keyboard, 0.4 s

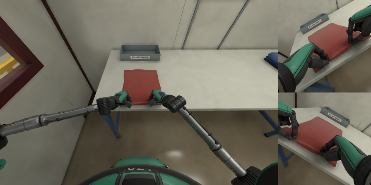R 77 519 357, -28 95 14, -14 -18 97, 0, tips 16 40 125, 25 51 126, 6 53 126, -10 40 59, -21 40 53. L -65 518 346, 28 95 13, -13 17 -98, 0, tips 16 -38 125, 25 -51 126, 7 -54 125, -10 -40 58, -21 -40 52. Base. Head 0 46. Camera 1340, 0 77 64, 100 0 0

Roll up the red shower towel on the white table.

R> r3 k1 ring -1 2 -2 little 0 1 -1 L> r3 k1 ring -1 -1 -1 little 0 -1 -1
